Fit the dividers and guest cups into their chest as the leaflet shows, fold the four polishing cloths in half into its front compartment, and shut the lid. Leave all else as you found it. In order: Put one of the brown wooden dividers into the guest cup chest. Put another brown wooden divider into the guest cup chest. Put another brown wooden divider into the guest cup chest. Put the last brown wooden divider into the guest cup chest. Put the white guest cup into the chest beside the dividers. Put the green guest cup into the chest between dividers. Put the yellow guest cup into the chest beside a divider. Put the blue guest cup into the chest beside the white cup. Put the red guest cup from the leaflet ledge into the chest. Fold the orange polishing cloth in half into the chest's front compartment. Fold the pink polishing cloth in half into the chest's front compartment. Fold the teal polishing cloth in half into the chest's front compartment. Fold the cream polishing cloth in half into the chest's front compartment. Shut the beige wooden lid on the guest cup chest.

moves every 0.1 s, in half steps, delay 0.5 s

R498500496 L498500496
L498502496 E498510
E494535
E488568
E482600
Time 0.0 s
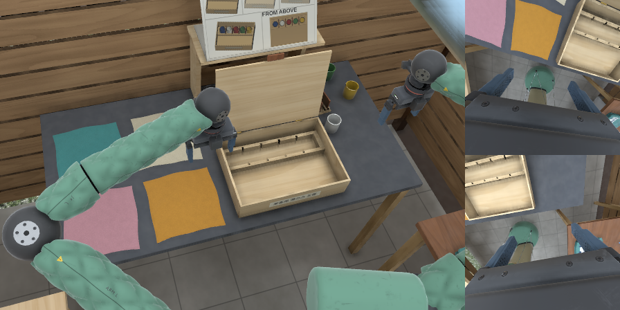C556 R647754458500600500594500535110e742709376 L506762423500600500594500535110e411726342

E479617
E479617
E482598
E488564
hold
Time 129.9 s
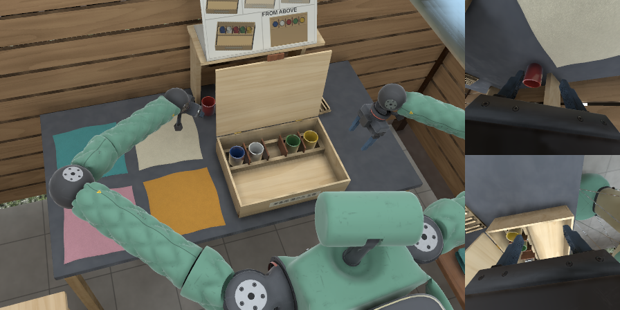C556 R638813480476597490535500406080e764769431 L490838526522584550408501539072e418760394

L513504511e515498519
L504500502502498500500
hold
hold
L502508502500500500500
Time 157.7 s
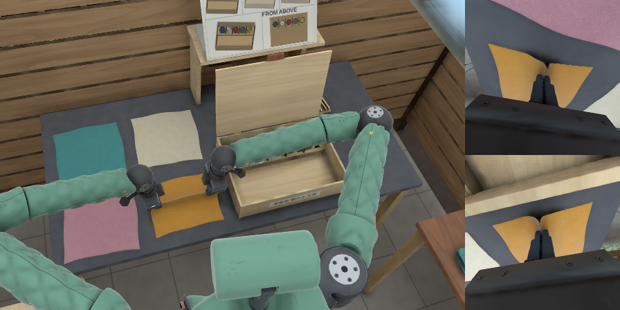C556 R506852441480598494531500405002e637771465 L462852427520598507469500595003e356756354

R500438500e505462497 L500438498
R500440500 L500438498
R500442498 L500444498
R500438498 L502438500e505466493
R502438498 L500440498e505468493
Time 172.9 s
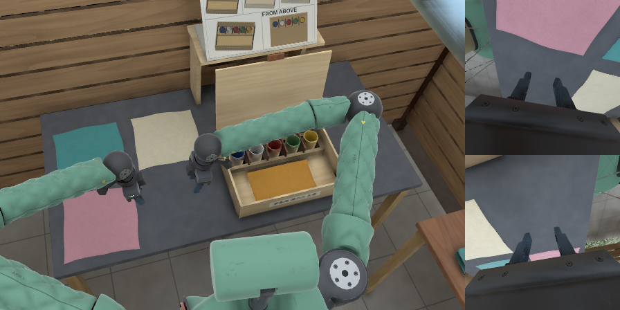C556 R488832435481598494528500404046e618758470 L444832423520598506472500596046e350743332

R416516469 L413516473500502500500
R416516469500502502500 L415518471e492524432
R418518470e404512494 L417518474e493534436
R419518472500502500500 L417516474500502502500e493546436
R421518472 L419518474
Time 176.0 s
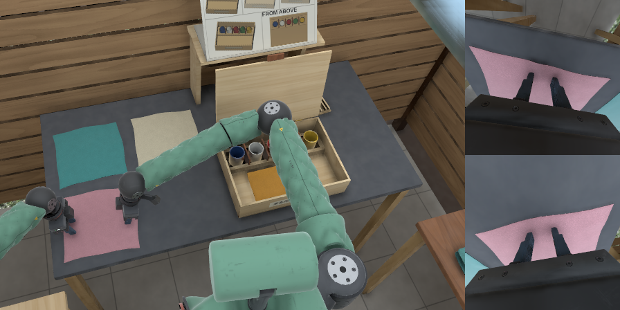C556 R434860417480598495525500403027e557775469 L390860406520598505476500597027e342766290

R502502500500500500492
R502502500502500502492
R504502499502500502495
R504502499500500500500 L502504500500500502495
hold
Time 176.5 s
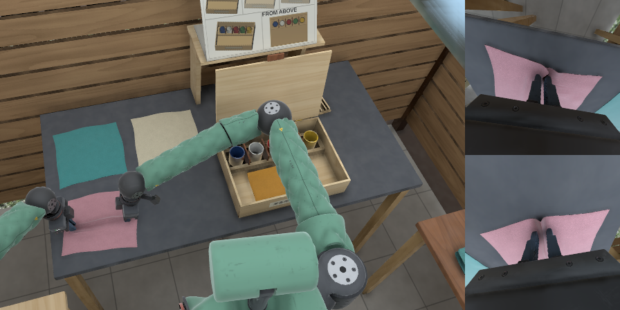C556 R434860417481598495524500403017e557775469 L390860406521598505475500597007e342766290

R502502500
hold
hold
hold
hold
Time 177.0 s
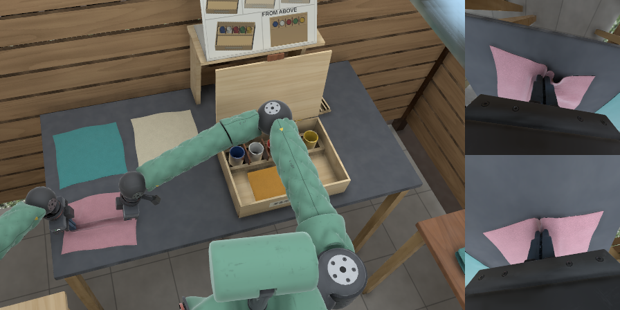C556 R434860417480598495524500403002e557775469 L390860406520598505475500597002e342766290

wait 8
R502492500e496488499 L502492498
R502480500 L502482498
R502472498 L502474498
R505472497 L502472498
R504472499 L502472498
R502472498 L500472498
R502470498 L500470500500500500500
R502466498 L500464500e502488502
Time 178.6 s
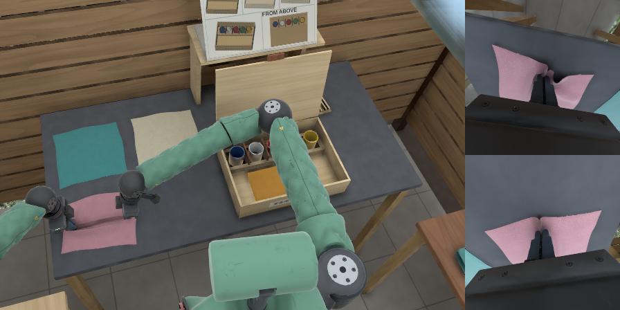C556 R434857418480598495524500403002e557772469 L390857406520598505475500597002e342766289

R502456500 L502454500e501486496
R502446500 L502446498e501488494
R502438498 L502440498e501488494
R502438498 L502436498
R504440499 L502438498
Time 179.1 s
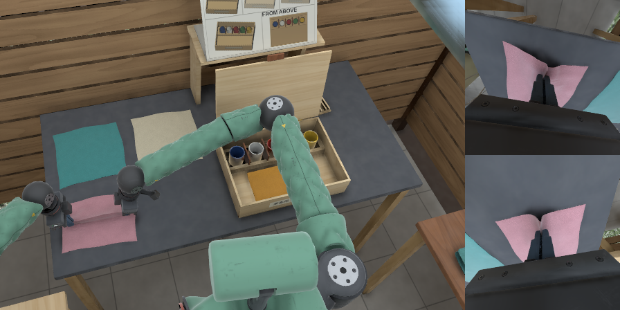C556 R434849417480598495524500403002e558768469 L390850406520598505475500597002e342764287

R502436498 L502436500
R502438498 L502438500
R502438500 L502438498
R504440499e503466496 L502440498
R502442498e499462494 L502444498
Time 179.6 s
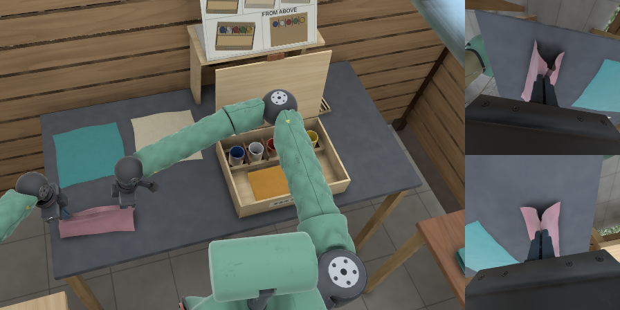C556 R434835418480598495524500403002e560760469 L390835406520598506475500597002e343762284

R504454499e499474496 L502454498
R504468501 L502468498
R502482500 L502484500
hold
hold
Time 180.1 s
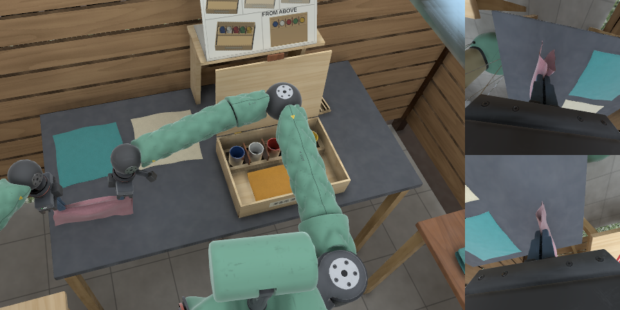C556 R434819417480598495525500403002e561750468 L390819406520598505475500597002e343759283

hold
hold
R504502499
R506502499 L504500499
hold
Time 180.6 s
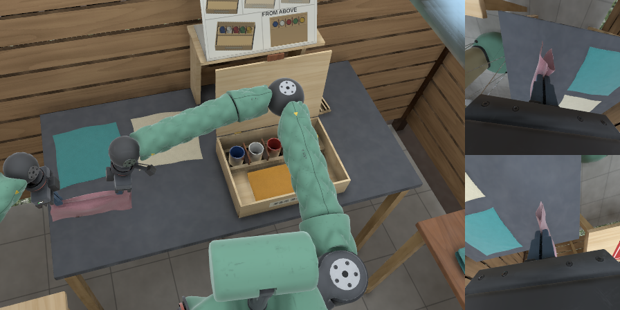C556 R434813417480598495524500403002e561748468 L390813406520598505475500597002e343758283

hold
R504500499
hold
hold
hold
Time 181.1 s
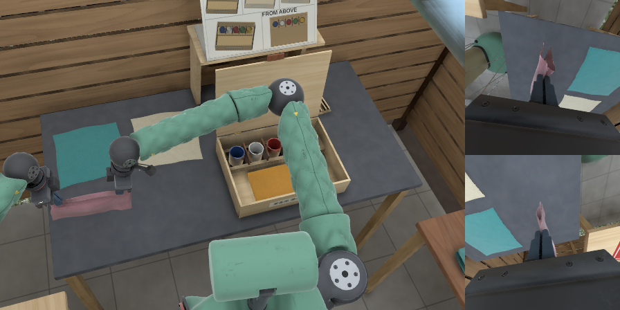C556 R435813417480598495524500403002e562748468 L390813406520598505475500597002e343758283

hold
hold
hold
hold
hold
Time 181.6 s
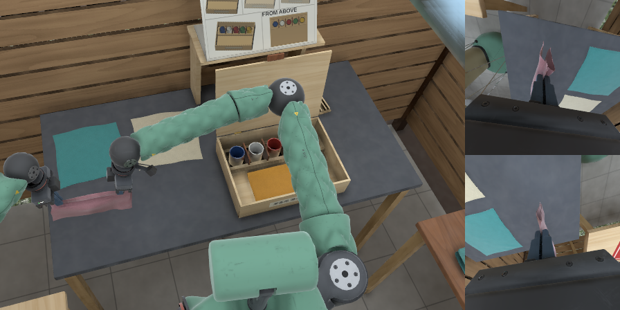C556 R435813417480598495524500403002e562748468 L390813406520598505475500597002e343758283

hold
hold
R518498505 L518496503
R535494511 L533492509
R552490516 L552488516
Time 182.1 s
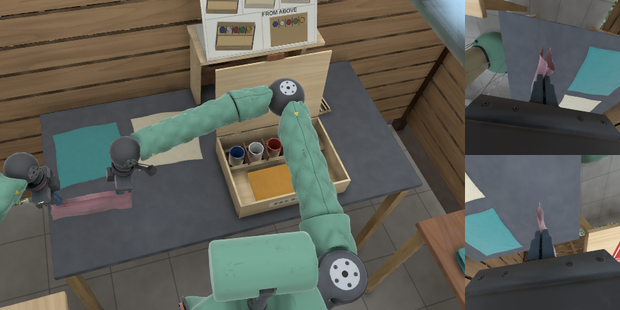C556 R435813417480598495524500403002e562748468 L390813406520598505475500597002e343758283

R564488518500498500500 L562486517e501472545
R571486523 L570486518500498500500e503468551
R577484524 L576484521e504468557
R577484524 L577484524e503470559
R579486524500498498500 L577486524500498500500e507468564
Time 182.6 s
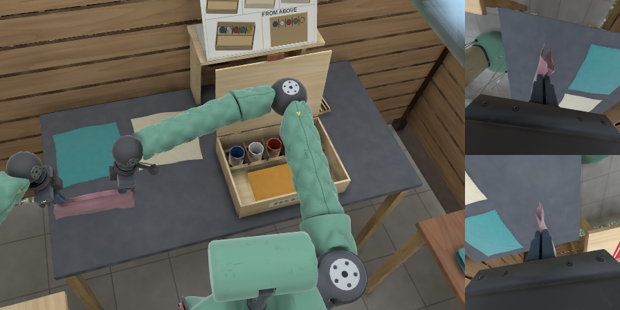C556 R439812419480598495524500403002e568748469 L395812408520598505475500597002e343756287

R579484526 L578484522
R579484524 L578484522
R579484526500498500500e584496494 L578484522
R577484524 L577486524500498500500
R579486524 L580486522e518466571
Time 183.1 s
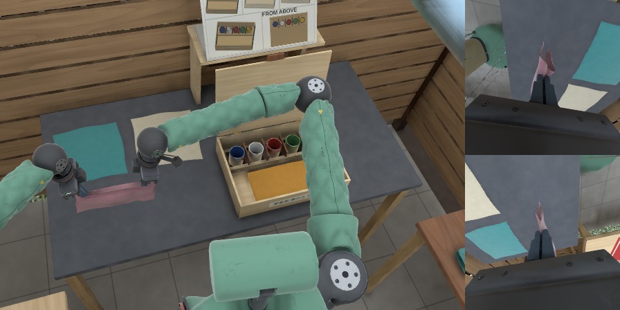C556 R457808425480598495525500403002e588747471 L413808413520598505474500597002e344748300

R579490524 L580488522e522462572
R588492523 L586492521e527462579
R596496522500498498500 L596496520e531466588
R602498521 L602498521500498500500e535468592
R602500521 L602500521e541466593
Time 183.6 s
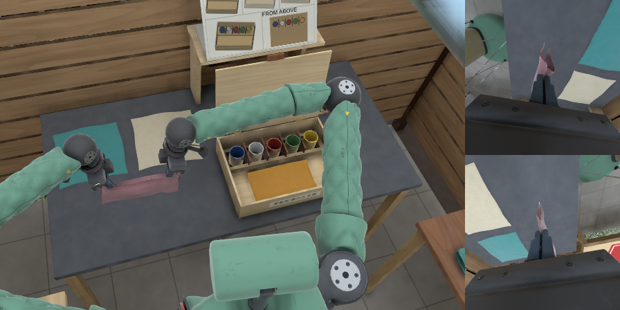C556 R477804432480598495527500404002e611746469 L433804419520598506473500596002e347740318

R604500523 L604500521
R606502522500498500500 L606500520
R606502522e609520449 L604500520e556472597
R604502521e603516447 L602500521e561470592
R602500521e598518442 L602500521502498500500e565472591
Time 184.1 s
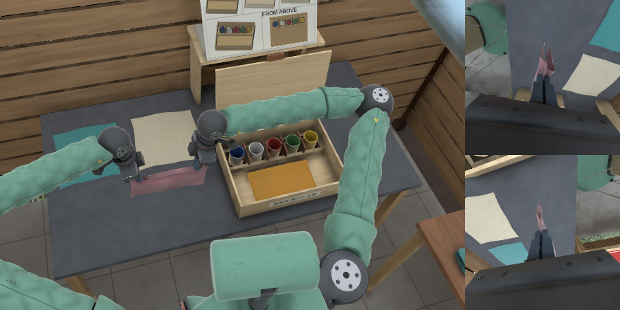C556 R500802438480598494528500404002e637749463 L456802425520598506472500596002e356730339

R604500522e596522437 L604502522e569478591
R604500521500498498500e593522433 L604500520500498500500e574478590
R604502521e589522430 L604500520e578480586
R600502521e581524429 L600502521e579484580
R600500521e578524425 L600502519e582486577
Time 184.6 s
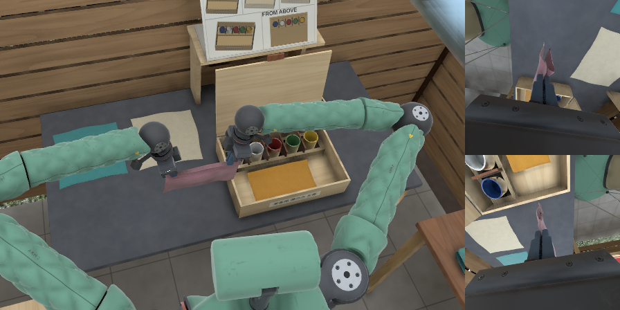C556 R527802444479598494528500404002e666754449 L483802431520598506472500596002e370722362

R597500516e570522425 L597502516e581488571
R591502512 L591502512
R584504506 L584504506500498500500
R574506503500498498500 L575506501
R569506500 L569508498
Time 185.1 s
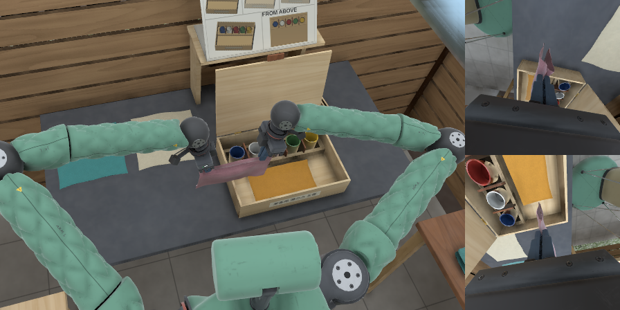C556 R554802450480598494529500404002e690760430 L510802437520598506471500596002e391716384

R569506496 L569508496e563496540
R568508494 L568508494e563492536
R568508492 L566508494
R568510492 L566508494
R568510492 L566510492
